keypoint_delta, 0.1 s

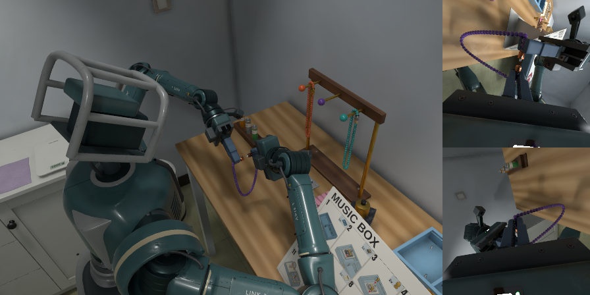R 29 665 728, -38 50 78, 22 87 -45, 6. L -30 666 712, 38 50 -78, 22 -87 -45, 6. Base. Camera 1690, -7 65 75, 99 11 0

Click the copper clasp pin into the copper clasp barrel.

R500500500501506497499495502 L500500500499504503501496499 B500500500
